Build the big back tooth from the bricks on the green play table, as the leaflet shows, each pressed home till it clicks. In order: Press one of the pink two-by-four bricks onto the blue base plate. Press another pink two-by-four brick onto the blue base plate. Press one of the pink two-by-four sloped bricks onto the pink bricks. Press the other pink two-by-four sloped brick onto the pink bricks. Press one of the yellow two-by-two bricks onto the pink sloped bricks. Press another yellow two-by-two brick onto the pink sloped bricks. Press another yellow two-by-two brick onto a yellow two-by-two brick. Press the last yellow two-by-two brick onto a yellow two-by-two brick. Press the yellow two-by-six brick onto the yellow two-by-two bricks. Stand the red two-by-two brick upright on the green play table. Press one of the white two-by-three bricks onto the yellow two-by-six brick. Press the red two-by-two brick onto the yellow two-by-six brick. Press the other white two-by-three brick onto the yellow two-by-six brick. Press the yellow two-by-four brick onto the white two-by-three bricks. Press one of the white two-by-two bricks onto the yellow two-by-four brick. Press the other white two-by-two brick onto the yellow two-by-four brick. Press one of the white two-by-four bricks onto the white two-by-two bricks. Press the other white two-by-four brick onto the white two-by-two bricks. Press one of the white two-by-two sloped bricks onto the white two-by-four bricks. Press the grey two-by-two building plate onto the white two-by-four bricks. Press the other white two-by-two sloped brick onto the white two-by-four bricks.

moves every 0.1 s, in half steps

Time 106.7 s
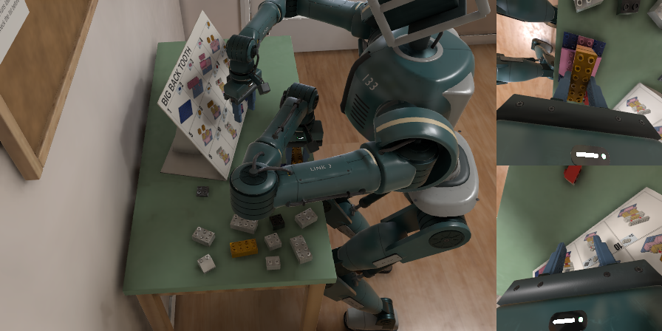C549 R490717490500600500440500420052e524669557 L525723446500600499400500498031e497662377

L500512500
L500514500
L501520498
L503528497498500499500
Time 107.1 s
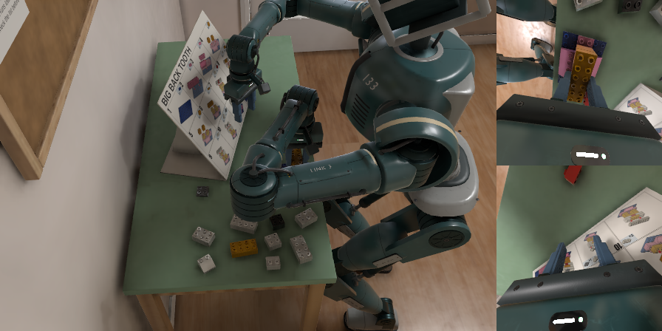C549 R491717490500600500440500420052e524669557 L525724446500600500400500498031e497663377

L503528497
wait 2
L501516498
L501508498
L501502498
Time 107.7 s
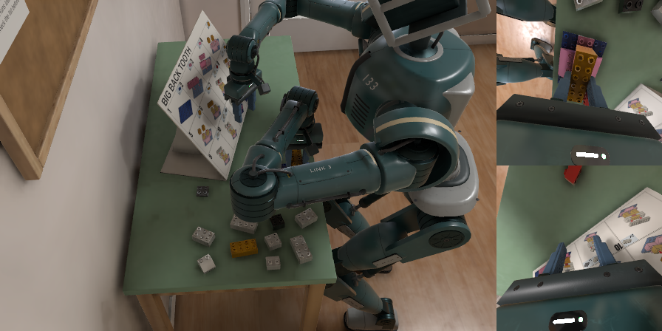C549 R491718490500600500440500420052e524669557 L525725446500600500400500498031e497663377

L501498498498500499521
hold
L500498500
hold
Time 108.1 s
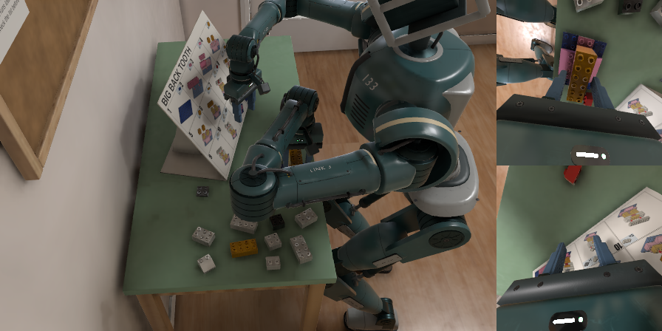C549 R490718490500600500440500420052e524669557 L525724446500600499400500498051e497663377

L499498502
L498486499
L494472500
L471454499500496500500
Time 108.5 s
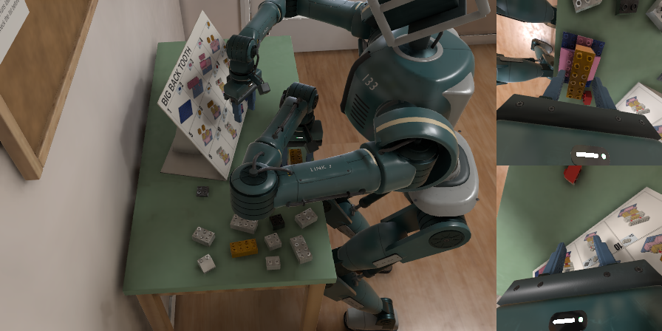C549 R490718490500600500440500420052e524669557 L525721446500600499400500498052e497661377

R500500500 L441444497502490501500
R501490498 L407458492502478501500
R506480493 L382480492500468500500e511490466
R522478481500490500500 L370500491500464500500e507498479
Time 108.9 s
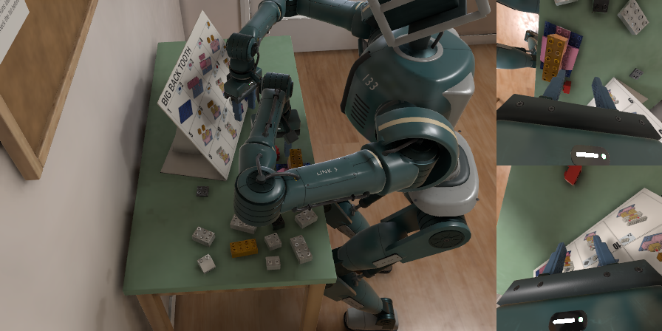C549 R491715489500600500440500420052e523668556 L507713445500600500401500484052e499657371

R540486465500478500500 L368510490500464500500e503506490
R557504449500468500500 L376516491500468500500e498514499
R567522441500462500500 L389518492499472502500e496512509
R564540444501466498500 L406516494499478502500e494510515
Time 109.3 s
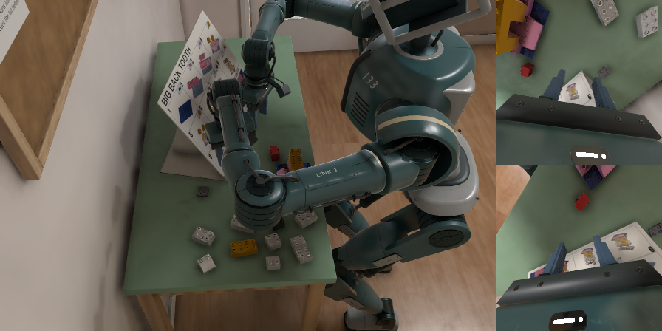C549 R502716480500600500458500409052e520668552 L481715443501600500408501461052e499659370

R551550455501474498500 L429514496499486502500e494508517
R533552469500486500500 L449508497501492502500e497502510
R519548484e496524491 L469506498
R508536494e500518494 L485502500
